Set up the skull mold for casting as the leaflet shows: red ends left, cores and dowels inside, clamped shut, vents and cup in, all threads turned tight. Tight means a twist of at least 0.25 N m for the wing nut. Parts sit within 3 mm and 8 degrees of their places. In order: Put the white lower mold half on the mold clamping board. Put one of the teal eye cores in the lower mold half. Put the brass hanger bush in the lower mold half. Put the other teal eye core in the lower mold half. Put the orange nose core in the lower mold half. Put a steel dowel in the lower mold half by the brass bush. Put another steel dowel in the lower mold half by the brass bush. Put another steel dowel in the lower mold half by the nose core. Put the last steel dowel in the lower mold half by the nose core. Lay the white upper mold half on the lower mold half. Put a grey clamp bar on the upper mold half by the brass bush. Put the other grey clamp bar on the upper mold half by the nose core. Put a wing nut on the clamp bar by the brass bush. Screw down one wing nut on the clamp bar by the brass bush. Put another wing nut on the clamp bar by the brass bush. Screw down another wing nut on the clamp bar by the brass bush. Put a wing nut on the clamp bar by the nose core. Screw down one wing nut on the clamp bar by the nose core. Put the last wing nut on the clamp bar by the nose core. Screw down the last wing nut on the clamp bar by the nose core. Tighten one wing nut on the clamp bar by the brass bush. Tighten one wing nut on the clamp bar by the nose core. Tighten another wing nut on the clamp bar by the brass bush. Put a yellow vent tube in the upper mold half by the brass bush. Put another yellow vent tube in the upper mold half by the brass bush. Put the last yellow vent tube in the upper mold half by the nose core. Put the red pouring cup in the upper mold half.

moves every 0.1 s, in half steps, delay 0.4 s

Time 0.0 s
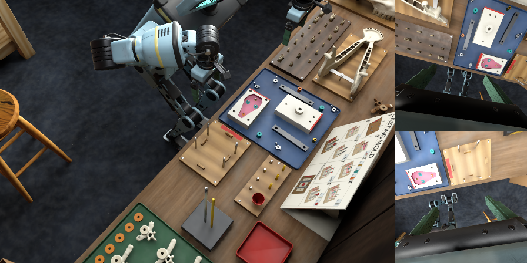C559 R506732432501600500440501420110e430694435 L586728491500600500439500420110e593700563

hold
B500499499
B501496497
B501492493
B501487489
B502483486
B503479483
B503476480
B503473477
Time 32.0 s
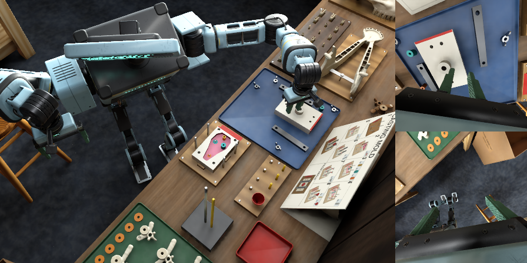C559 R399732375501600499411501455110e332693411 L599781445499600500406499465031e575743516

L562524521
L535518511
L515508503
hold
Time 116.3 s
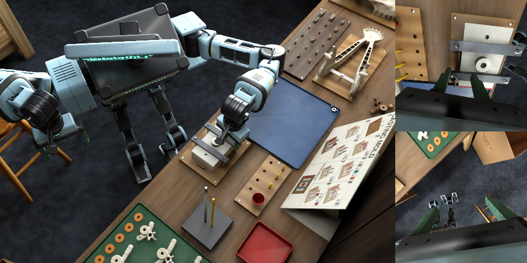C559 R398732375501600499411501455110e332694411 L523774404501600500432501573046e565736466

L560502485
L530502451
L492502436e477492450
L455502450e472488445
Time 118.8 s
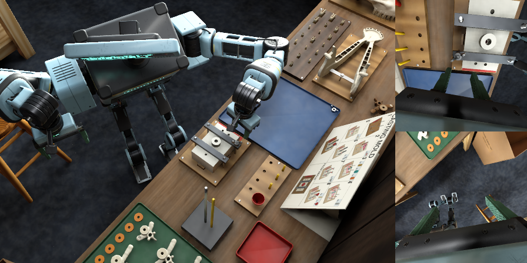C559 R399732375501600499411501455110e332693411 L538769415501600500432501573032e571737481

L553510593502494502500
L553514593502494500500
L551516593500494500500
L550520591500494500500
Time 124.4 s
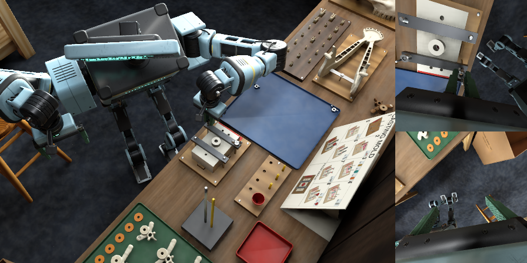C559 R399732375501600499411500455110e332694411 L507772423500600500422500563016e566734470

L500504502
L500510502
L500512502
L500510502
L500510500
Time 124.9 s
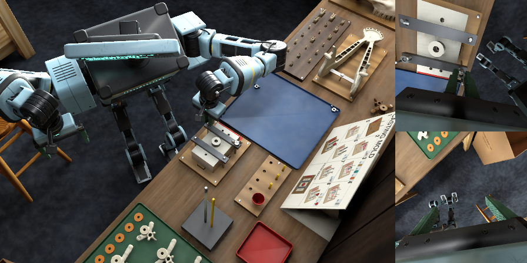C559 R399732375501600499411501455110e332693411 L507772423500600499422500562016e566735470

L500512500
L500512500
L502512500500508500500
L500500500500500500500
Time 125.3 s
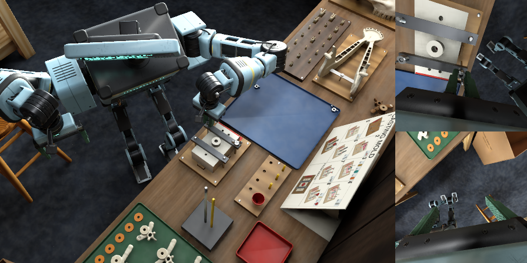C559 R399732375501600499411501455110e332693411 L507775423499600499422500562016e567736470

hold
hold
hold
hold
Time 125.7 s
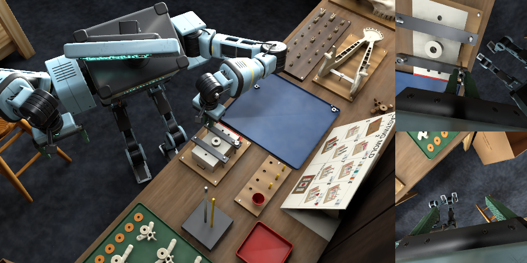C559 R398732375501600499411501455110e332693411 L507775423500600499423500564016e567736470

hold
L500500500500546500500
L500500500500592500500
L500500500500612500500e499512494
L500500500500606500500
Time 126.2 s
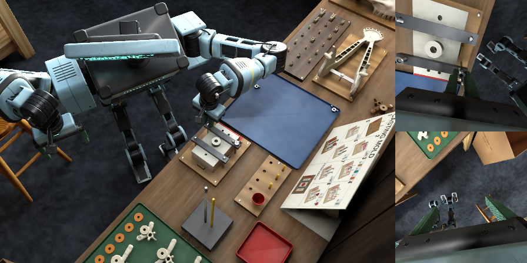C559 R399732375501600499411501455110e332693411 L507775423500600499424500565016e567736470

L500500500500566500500
L500500500500524500500
hold
hold
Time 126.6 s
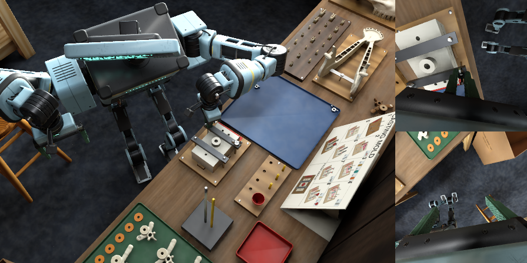C559 R399732375501600499411500455110e332693411 L507775423499600499483500599016e567739469

L500500500500500500530
hold
hold
hold
hold
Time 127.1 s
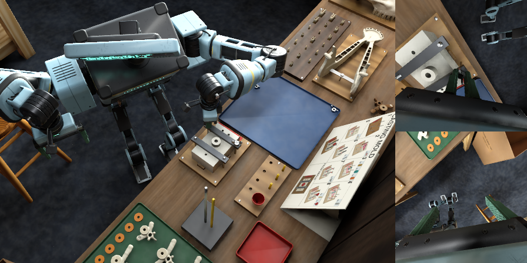C559 R399732375501600499411501455110e332693411 L507775423499600499494500600016e567740469

hold
L498498500
Re502500500 L481492508e495478495
L465484518e490462494
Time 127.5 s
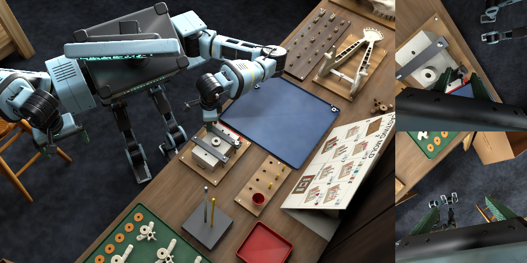C559 R399732375501600499411501455110e332693411 L507775423499600499494501600046e567740469

L463488537e497468503
L477496554
L516500556
L552500542
L569502508
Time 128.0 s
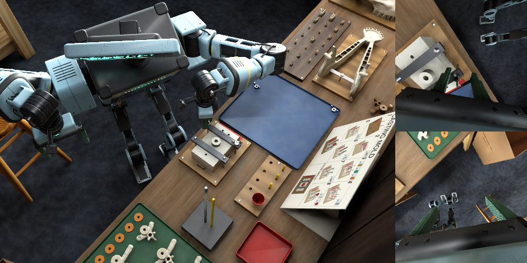C559 R399732375501600499411501455110e332693411 L501773427499600499494501600046e565734468

L562502472
L523502446
L479502441e476490444
L443502465
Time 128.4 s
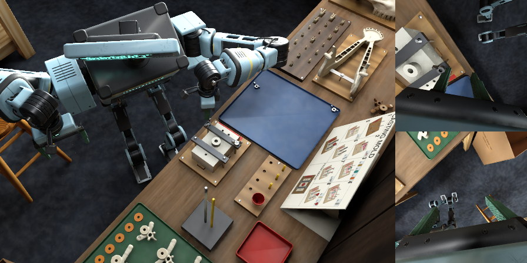C559 R399732375501600499411501455110e332693411 L511773434499600499494501600045e570737479

L430500499
L448500536
L484500557
L528500553
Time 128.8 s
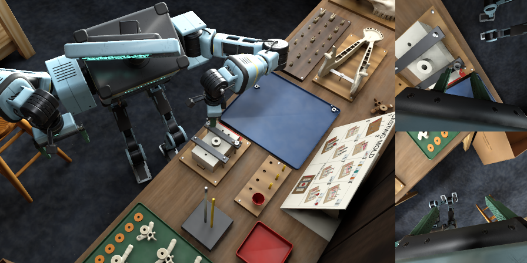C559 R399732375501600499411500455110e332694411 L505773425499600500494500600046e567736471

L560500532
L566500494e521514549
L551500460e505504513
L508502443
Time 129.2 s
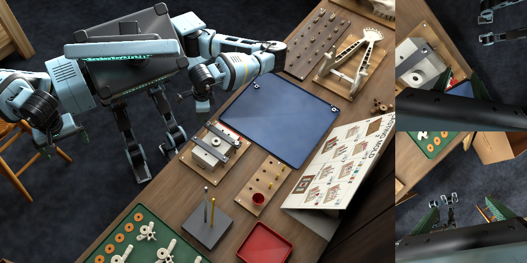C559 R398732375501600499411501455110e332693411 L505773434499600499494501600046e568736473

L464502446
L438502477
L432500515
L459500546
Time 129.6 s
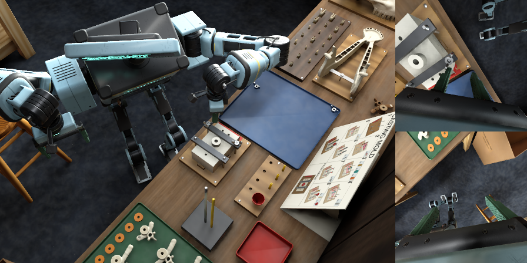C559 R399732375501600499411500455110e332693411 L512773428499600500494500600045e570737477

L498500560
L543500546
L568502520e529512569
L561502481
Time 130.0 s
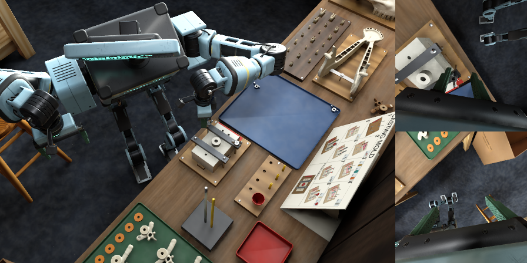C559 R398732375501600500411501455110e332693411 L501774431500600499494501600046e566735468

L537500451
L492500442
L453502455
L434502490
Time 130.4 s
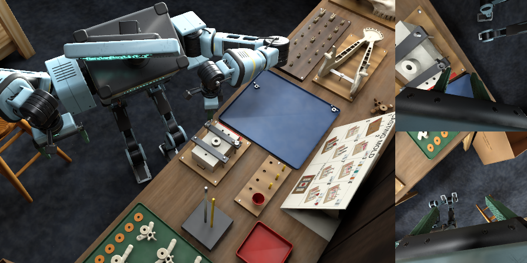C559 R399732375501600499411501455110e332694411 L511774433499600499494501600045e571738480

L438500526
L474500553e500488510
L515500560e521496549
L553500538e531510567
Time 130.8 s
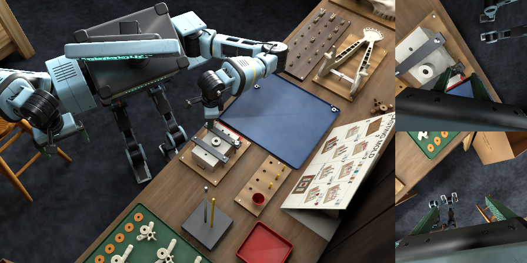C559 R399732375501600499411500455110e332693411 L504774425499600500493500600046e566737469

L571500505e525516560
L556502467
L527500447
L507486458
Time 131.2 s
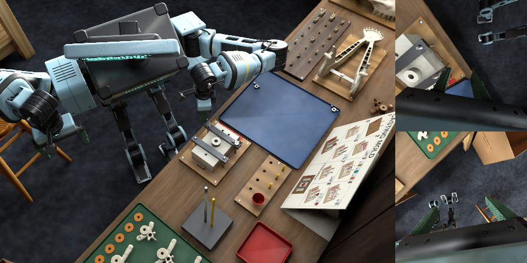C559 R398732375501600499411501455110e332693411 L505774435499600499494501600046e569737476

L503474483
L500478500
hold
hold
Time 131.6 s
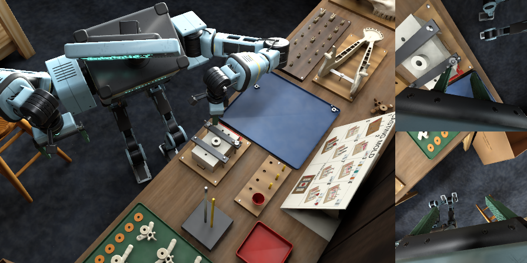C559 R399732375501600499411501455110e332693411 L513773427499600500494500600046e570738476

L500500498
L502498502
L514496509500498500500
L531492522500490500486
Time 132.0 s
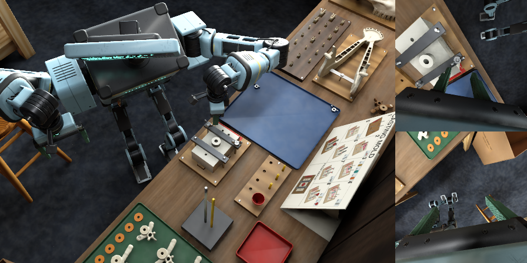C559 R399732375501600499411501455110e332693411 L513770427499600499494500600046e569737476

L555492539500474500500
L575496553500458500500e524508593
L586504565502440500500e522512612
L587510571502424500500e513512620
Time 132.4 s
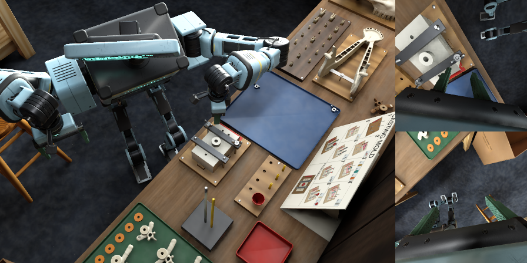C559 R399732375501600499411501455110e332694411 L516769429499600500491500600040e571737480

L583514574502412498500
L578518577500406498500
L571524585502402500500
L564528589502402500500
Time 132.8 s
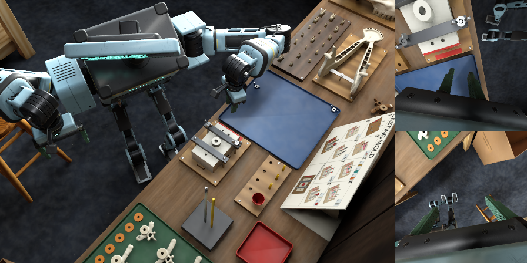C559 R399732375501600500411501455110e332693411 L534770442499600500450500587032e575740503

L556534590502406500500
L549538594502414500500
L540542592502430500500e448526609
L533544585500448500500e443528598
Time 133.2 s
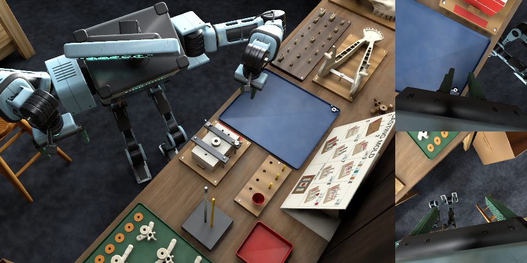C559 R399732375501600499411501455110e332693411 L551776462500600500403500523032e573745529

L524538562500470500500
L515528540500488500500
L506516519502498500500
hold
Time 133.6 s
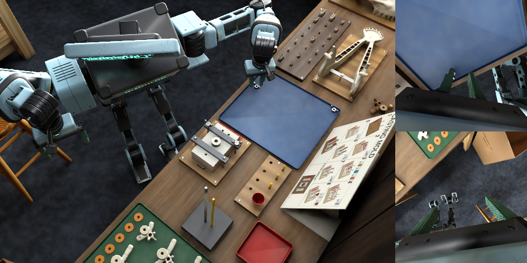C559 R399732375501600499411501455110e332694411 L559784479499600500402499479032e562751553

L500500500
hold
L500504500
L500522500500498500500
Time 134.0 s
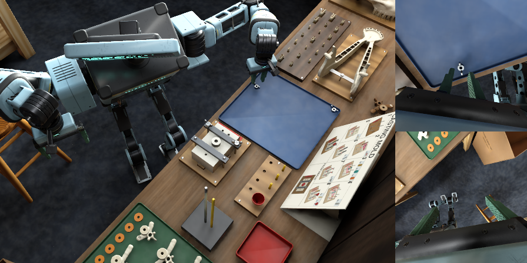C559 R399732375501600499411501455110e332693411 L561788484500600500403500474032e557753559

L500540502500496500500
L500546502
L500540500
L500524500
L500508500
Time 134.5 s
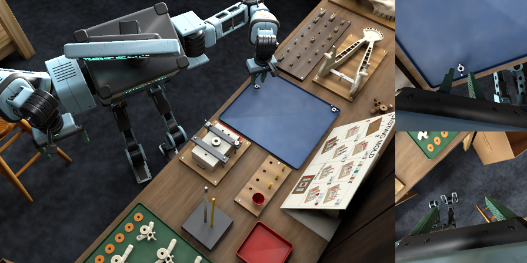C559 R399732375501600499411501455110e332693411 L561791484500600500404500473032e556752560

hold
L500500500500500498468
hold
L500500500500500500500
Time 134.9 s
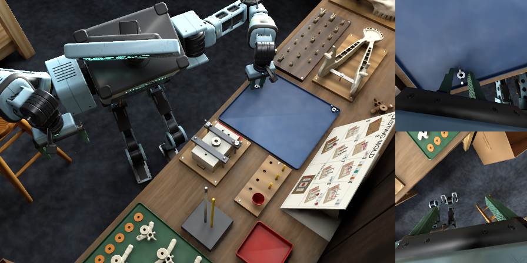C559 R399732375501600499411501455110e332693411 L561798485500600500404500472032e556752561

hold
L500498500
L500490500
L499480496
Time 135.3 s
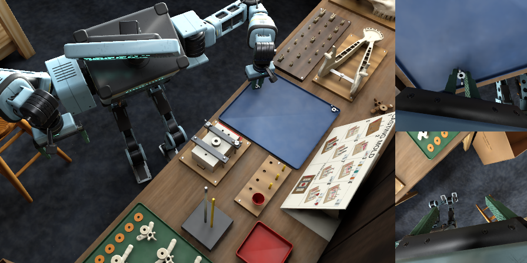C559 R399732375501600499411501455110e332693411 L561798484500600500404500472016e555752561

L494472483
L489464468
L482454447
L476448427
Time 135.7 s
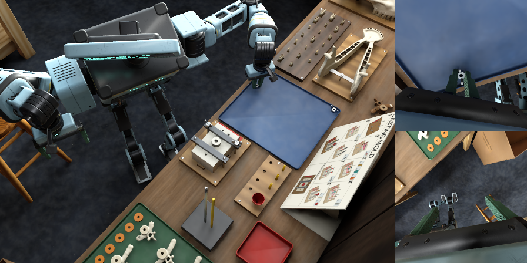C559 R399732375501600499411501455110e332693411 L561796484500600500404500472016e556752561

L471456414
L467466405
L465472403
Re500500500 L463474402e532476385
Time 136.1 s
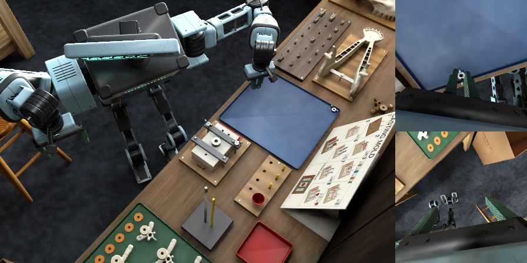C559 R399732375501600499411500455110e332693411 L556785471500600500404500472016e565750548

L463474404e521470389
L463472404
L463474404498502500500
L463474404
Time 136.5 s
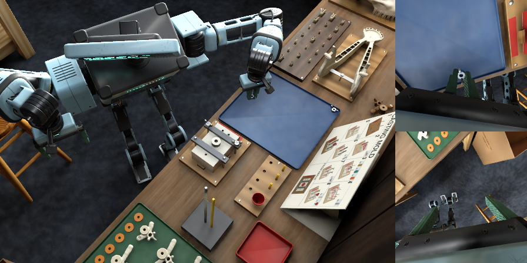C559 R399732375501600499411500455110e332693411 L548779451500600501404500472016e574746523

L461474406
L461474406
L459476404
L459480404e465474403
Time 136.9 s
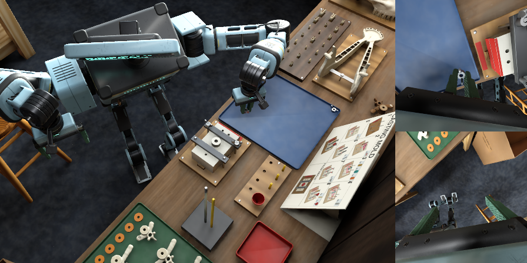C559 R399732375501600499411500455110e332693412 L540773430500600500404500473016e575740499

L457488405
L457498405
L460508408
L464516416
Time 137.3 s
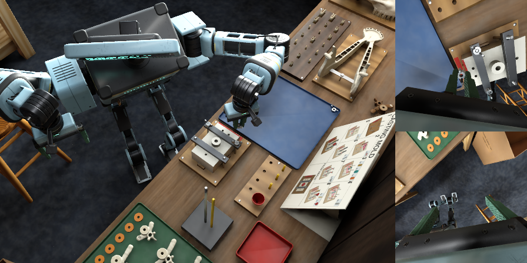C559 R399732375501600499411500455110e332693412 L531768409500600501404500473016e569735476

L472520438
L483518461
L494510483
hold
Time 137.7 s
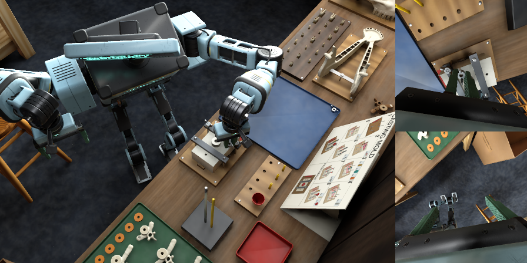C559 R399732375501600499411500455110e332693411 L523769393499600501404500473016e559734458

L500500500
hold
hold
L500504502
